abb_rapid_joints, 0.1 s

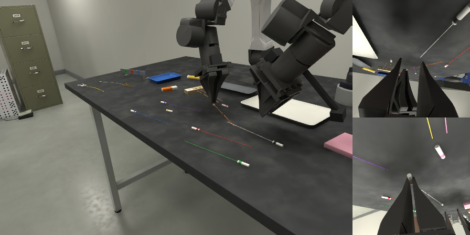R joints 13 7 116 44 69 -58, 367 -201 886, 12 40 -91, -96 29 0, 5. L joints 42 13 111 22 64 -33, 339 -17 904, 9 -66 -75, 99 13 0, 30. Camera 767 356 1142, -40 -82 -41, -88 47 -8
T_ROB_R: MoveAbsJ [13.0,7.3,116.5,43.5,68.6,-57.6], vmax, fine, tool0;
T_ROB_R: g_MoveTo 5.5;
T_ROB_L: MoveAbsJ [41.5,13.5,111.1,21.6,64.4,-32.9], vmax, fine, tool0;
T_ROB_L: g_MoveTo 30.0;

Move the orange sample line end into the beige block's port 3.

T_ROB_R: MoveAbsJ [12.5,10.3,113.4,49.2,65.9,-72.1], vmax, fine, tool0;
T_ROB_R: g_MoveTo 4.2;
T_ROB_L: MoveAbsJ [42.3,14.2,111.1,20.9,64.8,-32.1], vmax, fine, tool0;
